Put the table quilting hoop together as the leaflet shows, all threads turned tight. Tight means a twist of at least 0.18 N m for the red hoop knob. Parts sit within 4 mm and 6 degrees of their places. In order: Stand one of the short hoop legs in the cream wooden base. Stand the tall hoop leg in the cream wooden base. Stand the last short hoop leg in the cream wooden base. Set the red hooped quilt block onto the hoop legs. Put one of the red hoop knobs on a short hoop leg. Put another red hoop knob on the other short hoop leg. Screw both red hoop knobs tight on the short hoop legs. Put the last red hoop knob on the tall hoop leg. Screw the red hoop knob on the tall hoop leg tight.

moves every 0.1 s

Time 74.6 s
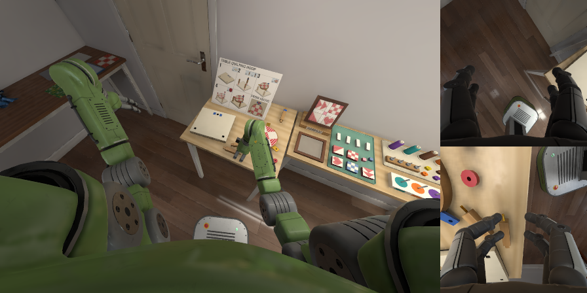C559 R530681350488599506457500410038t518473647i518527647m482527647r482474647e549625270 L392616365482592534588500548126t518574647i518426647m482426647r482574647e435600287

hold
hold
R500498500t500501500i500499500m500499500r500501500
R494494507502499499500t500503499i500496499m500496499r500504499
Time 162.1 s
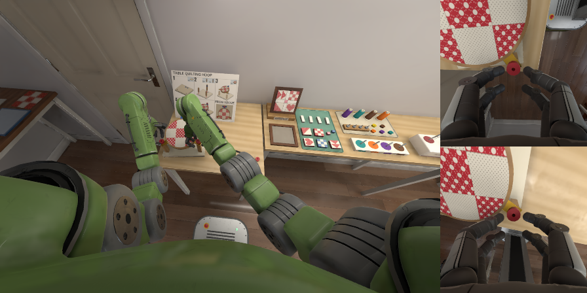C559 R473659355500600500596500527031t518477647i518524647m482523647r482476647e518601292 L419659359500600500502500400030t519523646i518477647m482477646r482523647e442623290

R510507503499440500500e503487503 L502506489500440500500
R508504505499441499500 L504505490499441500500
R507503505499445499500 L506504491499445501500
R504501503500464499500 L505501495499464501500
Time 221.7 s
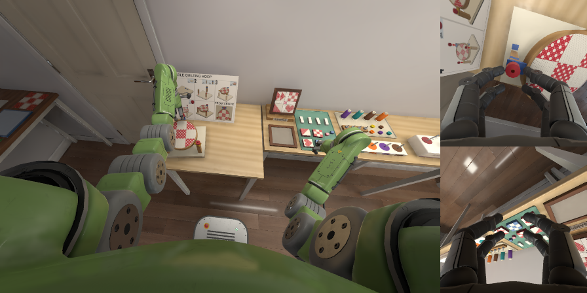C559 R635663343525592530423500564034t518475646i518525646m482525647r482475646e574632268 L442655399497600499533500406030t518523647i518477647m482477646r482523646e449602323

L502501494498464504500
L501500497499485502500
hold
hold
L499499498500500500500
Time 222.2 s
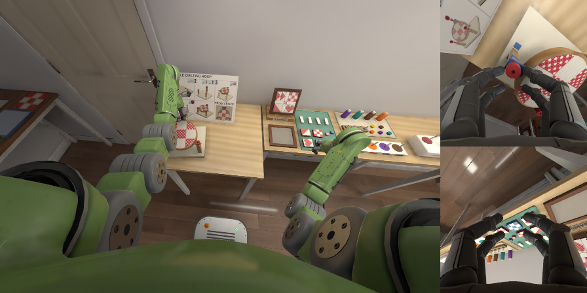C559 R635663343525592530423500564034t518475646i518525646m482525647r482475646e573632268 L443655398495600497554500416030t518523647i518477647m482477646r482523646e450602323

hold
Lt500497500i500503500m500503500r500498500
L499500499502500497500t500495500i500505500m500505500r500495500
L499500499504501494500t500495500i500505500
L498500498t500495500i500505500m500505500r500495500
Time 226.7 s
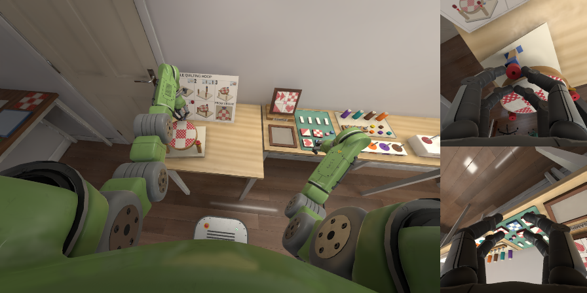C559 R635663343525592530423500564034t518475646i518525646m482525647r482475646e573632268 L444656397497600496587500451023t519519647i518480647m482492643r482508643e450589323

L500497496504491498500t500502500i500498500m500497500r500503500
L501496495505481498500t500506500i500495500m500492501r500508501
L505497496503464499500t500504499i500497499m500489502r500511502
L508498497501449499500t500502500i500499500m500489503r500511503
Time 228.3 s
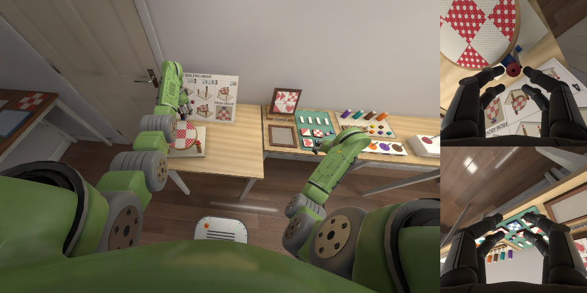C559 R635663343525592530423500564034t518475646i518525646m482525647r482475646e573632268 L449655404500600500422500563030t519523647i518477647m482477646r482523647e451594326

L492499503500439500500
L491499501500440500500
L490499498500439500500
L490499496501440500500
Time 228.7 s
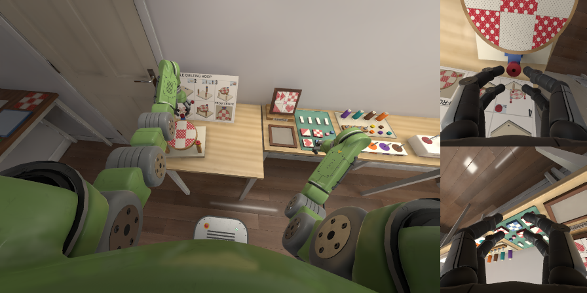C559 R635663343525592530423500564034t518475646i518525646m482525647r482475646e573632268 L445655405500600500402500481030t519523647i518477647m482477646r482524647e450593328

L491499495501439499500
L492499493500439499500
L493499491499439499500
L494499490500440500500
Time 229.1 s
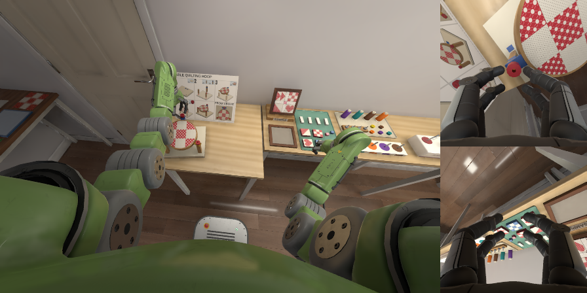C559 R635663343525592530423500564034t518475646i518525646m482525647r482475646e573632268 L442655403500600500452500413030t519523647i518477647m482477646r482524647e448596326

L497500489500440500500
L499501489500440500500
L501501489499440503500
L503501491498445505500
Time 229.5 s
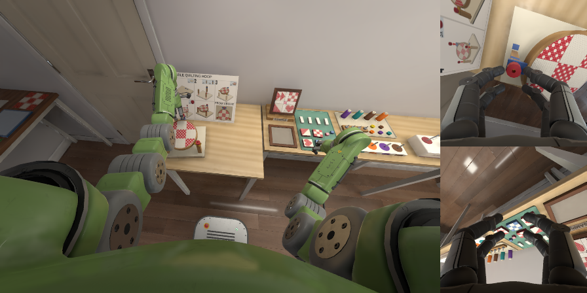C559 R635663343525592530423500564034t518475646i518525646m482525647r482475646e574632268 L442655399497600499534500406030t519523647i518477647m482477646r482524647e449602323

L503502494498464504500
L501500497499485502500
hold
L499499498
L499499498500500500500
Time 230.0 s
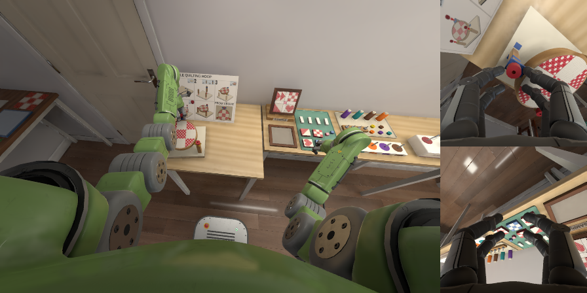C559 R635663343525592530423500564034t518475646i518525646m482525647r482475646e573632268 L442656398495600497554500416030t519523647i518477647m482477646r482523647e450601323

hold
Lt500497500i500504500m500502500r500497500
L499500498502500497500t500495500i500506500m500505500r500495500
L499501497504501494500t500495500i500506500r500495500
L498501497t500495500i500505500m500505500r500495500
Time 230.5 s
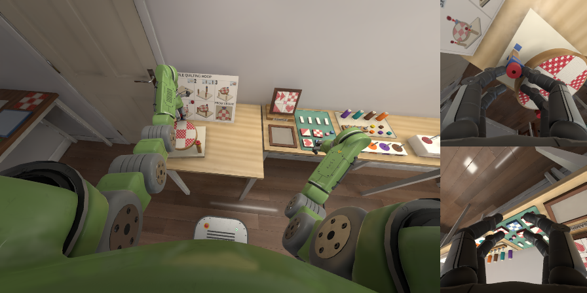C559 R635663343525592530423500564034t518475646i518525646m482525647r482475646e573632268 L442656398499600499554500416023t519519647i518480647m482480646r482520647e448603322

L498500498501502498500t500499500i500503499m500501500r500499500
L499500499500506500500t500485494i500524490m500520492r500479491
L499500500500512500500t500473485i500540476m500536479r500463478
L498500503500529500500t500469482i500544471m500538475r500462474
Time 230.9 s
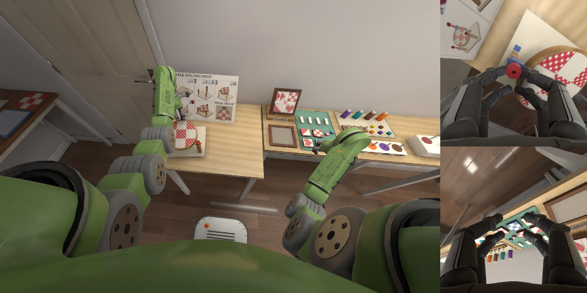C559 R635663343525592530423500564034t518475646i518525646m482525647r482475646e573632268 L442656399500600500546500411019t519517646i518482647m482494642r482505641e448604322

L498499506500546500500t500473485i500540476m500524485r500477485
L499499507501555500500t500474487i500539478m500522487r500478488
L500499507501557500500t500475488i500538479m500521488r500479489
L502499507501557501500i500537480r500480489
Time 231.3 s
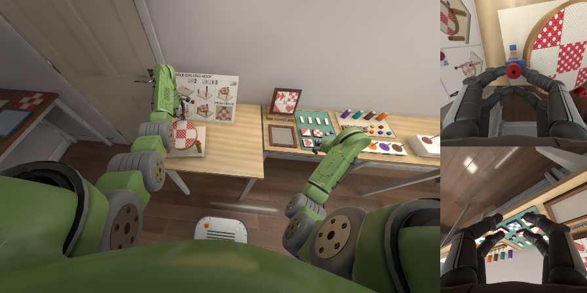C559 R635663343525592530423500564034t518475646i518525646m482525647r482475646e573632268 L442656402501600500476501403018t519517646i518482646m482494641r482504641e448599324

L504499506500557501500t499476489i500536481m500520489
L505499505500557500500t499477489i500535482m500519490r500482490
L506499504500557500500t499478490i500533483m500517491r500484491
L507499502501556500500t500479491i500532485m500516492r500485492
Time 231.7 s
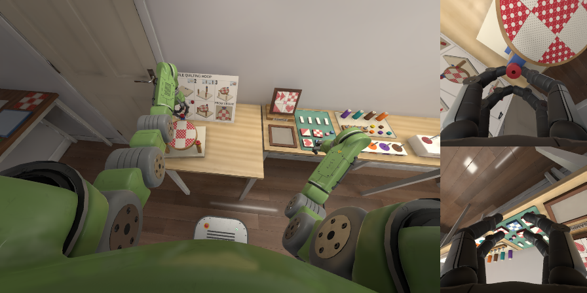C559 R635663343525592530423500564034t518475646i518525646m482525647r482475646e573632268 L444656405500600500413500451018t518517646i518482646m482494642r482504641e448594327

L508499501501556500500t500480491i500531485m500515492r500486492
L508499499501557501500t500480492i500530486m500514493r500487493
L508499497501557501500t500481492i500529487r500488494
L508499495500557500500t500482492i500528487m500513494
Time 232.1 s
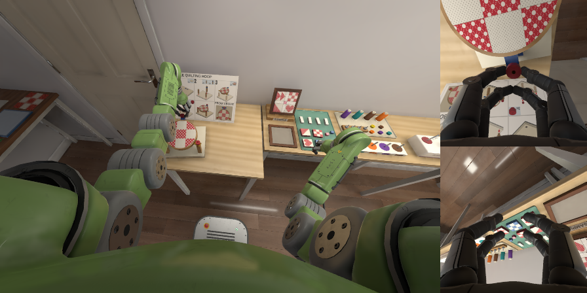C559 R635663343525592530423500564034t518475646i518525646m482525647r482475646e573632268 L447656405500600501404500530019t518517646i518482647m482494642r482505642e450593327

L507499494500557500500t500482493i500527488m500512495r500489495
L506499493500557500500t500483493i500526489m500511495r500490495
L504499491501557501500t500484493i500525489m500510495r500491495
L503499490501557501500t500485494i500524490m500509496r500492496
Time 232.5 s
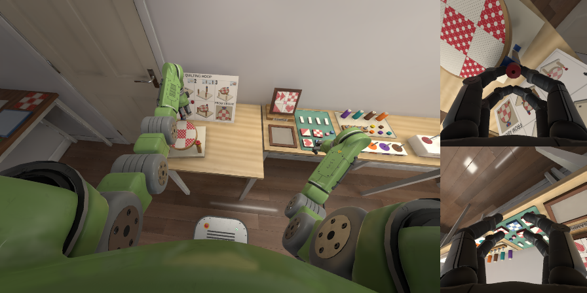C559 R635663343525592530423500564034t518475646i518525646m482525647r482475646e573632268 L450656403500600501456500590019t519517646i518482647m482494642r482505642e452595325

L501500490500557500500t500486495i500523491m500507497r500493497
L499500490500558500500i500522491r500494497
L498500490500557500500t500487495i500521492m500506497r500495498
L496500491500557501500i500520492m500505497
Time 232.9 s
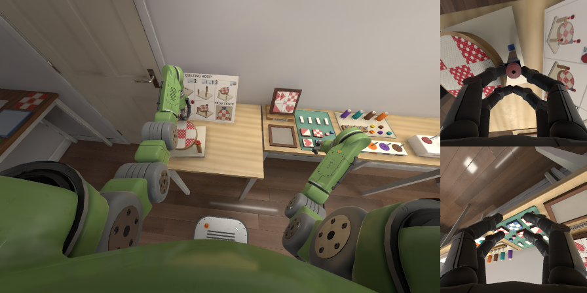C559 R635663343525592530423500564034t518475646i518525646m482525647r482475646e573632268 L450656399500600501536499593019t519517647i518482647m482494643r482505642e452597321

L494500491500557501500t500488495i500519493m500504498r500497498
L493500493500557500500t500489496i500518494m500503499r500497499
L492500494500557500500r500498499
L491499496500557500500i500518493r500497498
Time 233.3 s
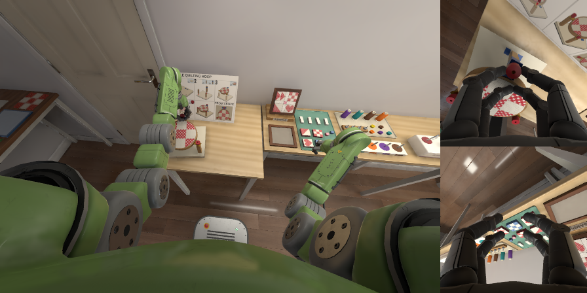C559 R635663343525592530423500564034t518475646i518525646m482525647r482475646e573632268 L448656397500600500592500538020t519517647i518482647m482493643r482506643e451597319

L491500497500557500500r500497499
L491500499500557500500
L492500501500554500500
L495499500500535500500i500517494m500503499
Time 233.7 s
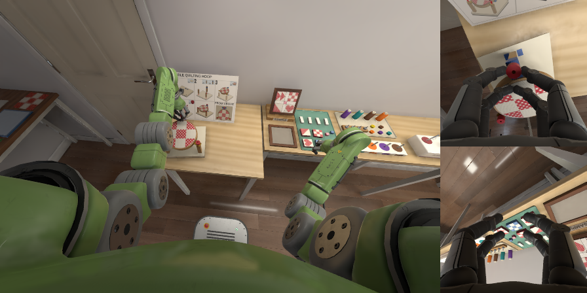C559 R635663343525592530423500564034t518475646i518525646m482525647r482475646e573632268 L444656397500600500591500460019t519518647i518482647m482493643r482506643e449593319

L498499499t499489496m500502499r500498499
Li500516494
Lt500490496
Lt500492497i500512496m500501499r500499499
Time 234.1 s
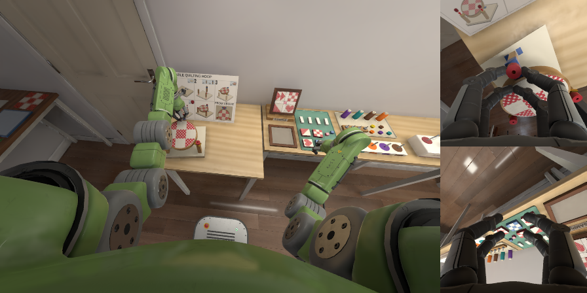C559 R635663343525592530423500564034t518475646i518525646m482525647r482475646e573632268 L444656397500600500586500449020t518518647i518482647m482493643r482506643e449593319

L500499499497500502500t500497499i500504499m500501500r500499500
L500498500494499504500t500501500i500499500m500499500r500501500
Lt500501500i500499500m500499500
L500498498501497500500t500502500i500498500m500498500r500502500
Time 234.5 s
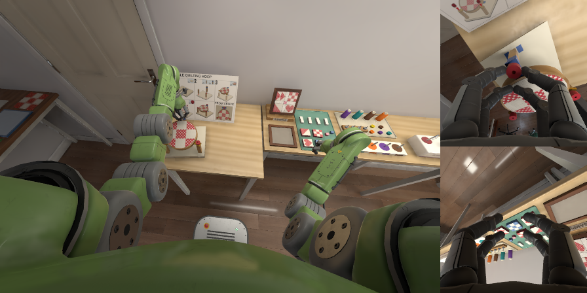C559 R635663343525592530423500564034t518475646i518525646m482525647r482475646e573632268 L444656397497600495587500450023t518519647i518480647m482492643r482507643e450589323

L500497497505490498500t500502500i500498500m500497500r500503500
L501496496505481497500t500506499i500495499m500491501r500509501
L504496496503467498500t500504499i500497499m500489502r500512502
L507497497501454499500t500502500m500489503r500511503
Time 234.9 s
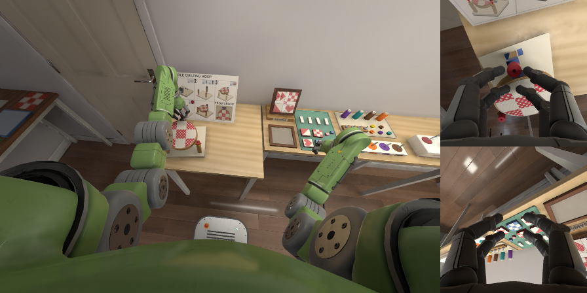C559 R635663343525592530423500564034t518475646i518525646m482525647r482475646e573632268 L445655396500600500597500476031t518524646i518477647m482485644r482514644e450594319

L509499499500447500500r500508502
L508499501500445500500m500495501
L507499502500445500500r500503501
L507499503500445500500m500498500
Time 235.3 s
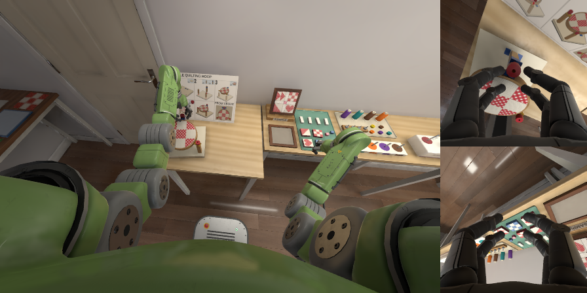C559 R635663343525592530423500564034t518475646i518525646m482525647r482475646e573632268 L448655397500600500586500550031t518524647i518476646m482477646r482522646e451597319

L506499504500445499500
L504499505500445499500
L502499506500446500500
L501499507500446500500
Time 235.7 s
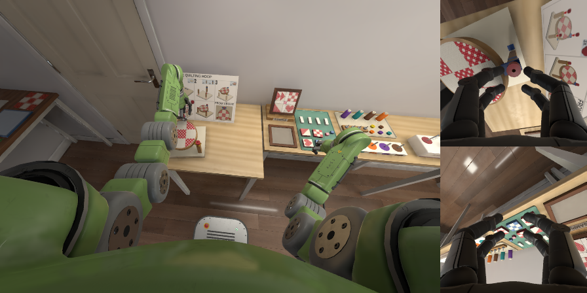C559 R635663343525592530423500564034t518475646i518525646m482525647r482475646e573632268 L450655400500600500526500597031t518524647i518476646m482477646r482523646e452597322

L499499507500445500500
L498499507500445500500
L496499506500445500500
L495499505500445499500
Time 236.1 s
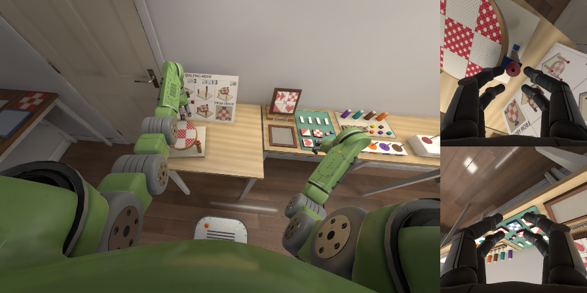C559 R635663343525592530423500564034t518475646i518525646m482525647r482475646e573632268 L450655403500600500449500586031t518524647i518476646m482477646r482523646e452595325

L493500504501445499500
L492500503501445500500
L492501501503446499500
L492501499506450498500
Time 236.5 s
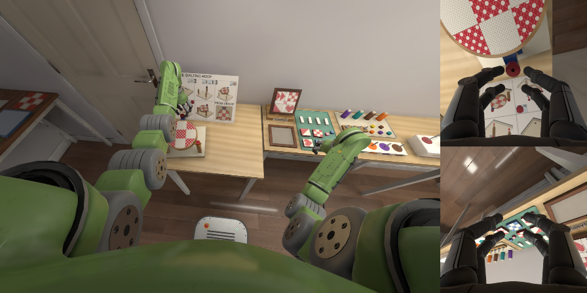C559 R635663343525592530423500564034t518475646i518525646m482525647r482475646e573632268 L447655405500600502403499525031t518524647i518476646m482477646r482523646e450595326

L494502497505467499500
L497500497503486499500
L500499498501497500500r500501500
hold
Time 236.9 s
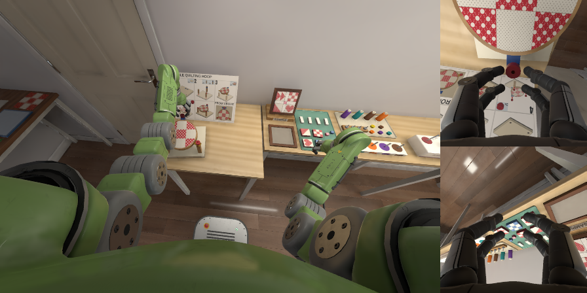C559 R635663343525592530423500564034t518475646i518525646m482525647r482475646e573632268 L446656405500600507400500495031t518524647i518476646m482477646r482523646e450600323

hold
hold
L500500500496501500500t500495500i500504500m500504501r500495500
L500500500493501499500
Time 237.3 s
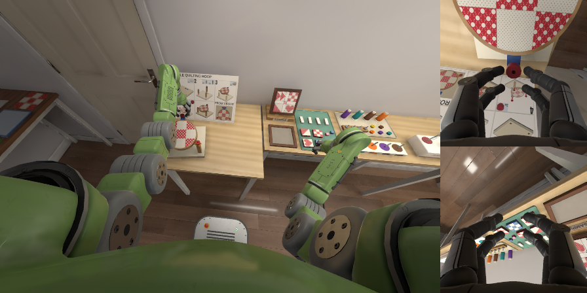C559 R635663343525592530423500564034t518475646i518525646m482525647r482475646e573632268 L446656405500600505400500496030t518523647i518477646m482477646r482523646e450598325

L501499499t500495500i500504500m500504500
L500500498498502500500t500495500i500504500m500506500r500495500
L501500497500506500500t500499500i500504500
L502499497500512500500t500493497i500509497m500510497r500491497
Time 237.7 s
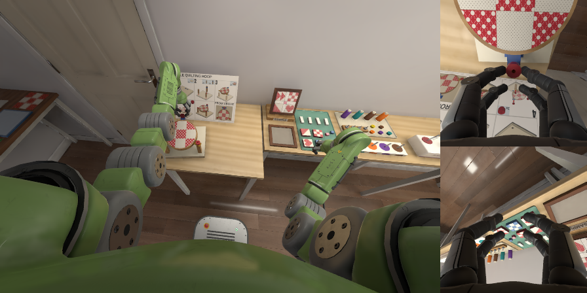C559 R635663343525592530423500564034t518475646i518525646m482525647r482475646e573632268 L446656405500600500400500500022t518519647i518480647m482483647r482517646e450593327

L504499497500530500500t500478490i500529486m500528486r500473486
L507499496501548500500t500467482i500542473m500539473r500461474
L508499494501557500500t500471485i500539477m500529481r500471482
L508499493500559501500t500473487i500537480m500523487r500477487
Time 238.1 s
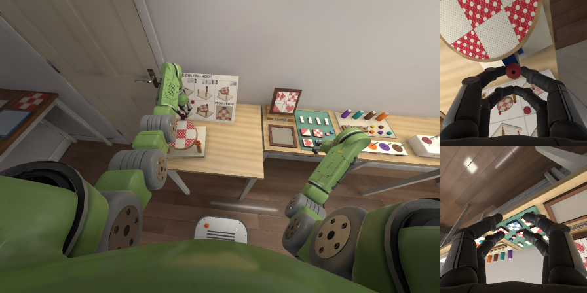C559 R635663343525592530423500564034t518475646i518525646m482525647r482475646e573632268 L449657404501600501417500555018t519516646i518482646m482495641r482505641e451594326

L506499491500559501500t500476488i500534482m500520489r500480489
L504499490500559500500t500477489i500532484m500518490r500482490
L502499489500559500500t500479491i500530486m500516491r500484492
L500499489500559500500t500480491i500528487m500515492r500486493
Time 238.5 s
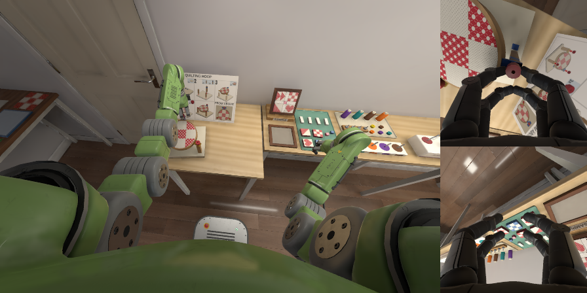C559 R635663343525592530423500564034t518475646i518525646m482525647r482475646e573632268 L451657401500600500485500599018t519516646i518482646m482495642r482505642e452597323

L498499489500559500500t500481492i500527488m500513493r500487494
L497499490501555500500t499482492i500525489m500512494r500488494
L498499493501536500500t499483493i500524490m500511495r500489495
Lt500484493i500523490m500510495r500490495
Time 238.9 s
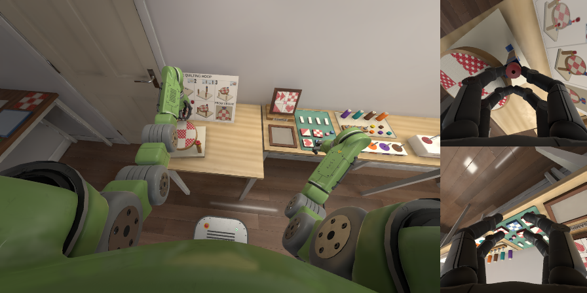C559 R635663343525592530423500564034t518475646i518525646m482525647r482475646e573632268 L450657398500600501554499584019t518517646i518482646m482495642r482506642e452599320

Lt500484494i500522491m500509496r500491496
L500499499500500500500t500485494
L500499499500502500500t500481492i500527488m500513493r500487493
L499499498500509500500t500470483i500542475m500528480r500472481
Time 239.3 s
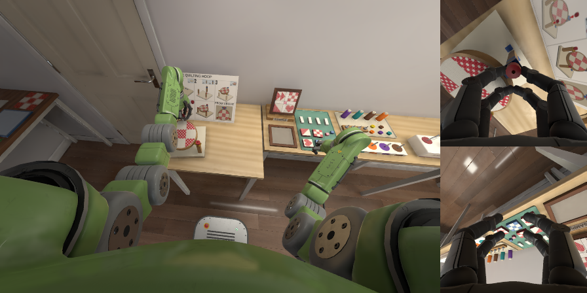C559 R635663343525592530423500564034t518475646i518525646m482525647r482475646e573632268 L450657398500600501558499581019t519517646i518482646m482495642r482506642e452598320

L498499496500518500500t500462475i500551462m500537469r500463470
L496499495500528500500m500537469r500463470
L495499495500534500500t499462475i500551461m500537469r500463470
L495499495501537501500
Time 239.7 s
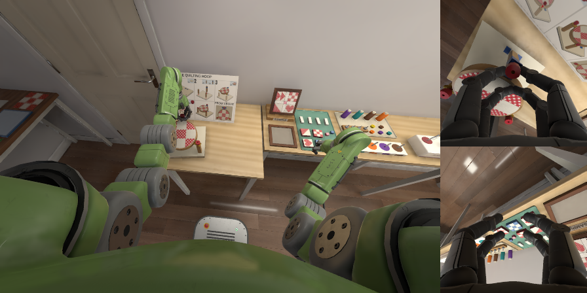C559 R635663343525592530423500564034t518475646i518525646m482525647r482475646e573632268 L449657397500600500586500552018t519516646i518482646m482495642r482504641e451598319

L494498496501538501500t499463476i500552461
L494498497500538500500
L494498498500538500500
L494498499500538500500
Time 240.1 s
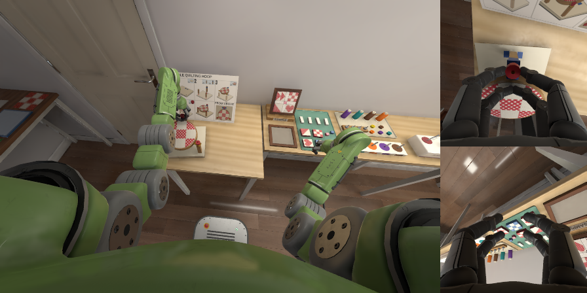C559 R635663343525592530423500564034t518475646i518525646m482525647r482475646e574632268 L447657396500600500600500500018t518516646i518482646m482495642r482504641e451597318

L494498499500536500500
L496498499501524500500
L498499499501512500500
hold
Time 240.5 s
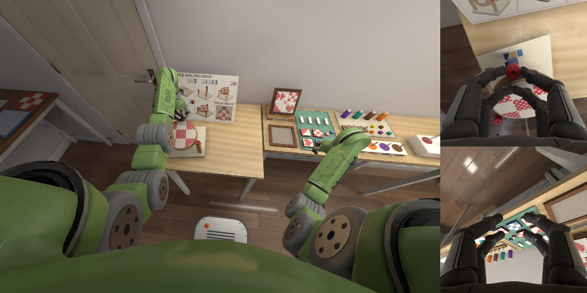C559 R635663343525592530423500564034t518475646i518525646m482525647r482475646e573632268 L445657396500600500596500471018t518516646i518482646m482495642r482504641e450595318

hold
L500498499500499500500t500470484i500543474m500530479r500471479
L500498499500498500500t500489496i500517494m500512494r500489494
L501498499500497500500t500501500i500500501m500500501r500500501
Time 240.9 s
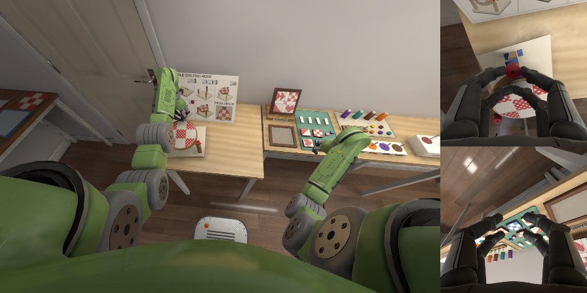C559 R635663343525592530423500564034t518475646i518525646m482525647r482475646e573632268 L445657396500600500596500473019t519517646i518481646m482495642r482505642e450595318

L501498499500496500500t500501500i500499500m500499500r500501500
L501499499500496500500t500501500i500499500m500499500r500501500
L500499498500496500500t500502499i500499499m500499499r500501499
L500499498500496500500t500506499i500496499m500493500r500507500
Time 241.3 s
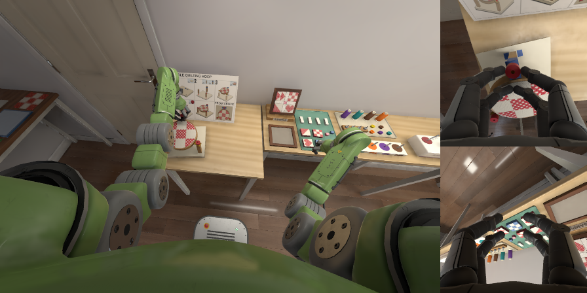C559 R635663343525592530423500564034t518475646i518525646m482525647r482475646e573632268 L446656396500600500598500479024t519519646i518478647m482492643r482507642e450595319

L500498498500496500500t500508500i500493499m500487502r500513503
L500498498501497500500t500505501i500494500m500486503r500515504
L500497498501497500500i500498500m500489503r500512503
L500495498i500501501m500493502r500507502
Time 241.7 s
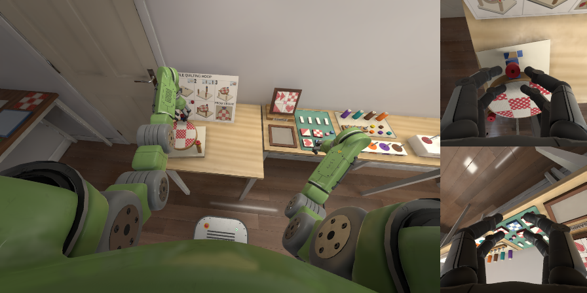C559 R635663343525592530423500564034t518475646i518525646m482525647r482475646e573632268 L446655396500600501599500484036t519525647i518473646m482478646r482522646e450596318

L499490499r500504501
L499484499
L498478499i500501500
L493473500500499502500
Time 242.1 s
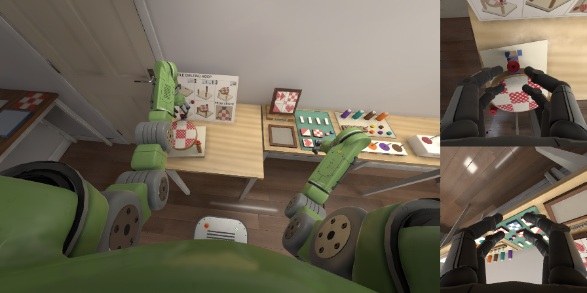C559 R635663343525592530423500564034t518475646i518525646m482525647r482475646e573632268 L445648396499600501599501484035t519525647i518474647m482476646r482524646e450593318

L485470502500499504500
L474472506501499505500
L465476508501499506500m500499500
L464481509500499503500
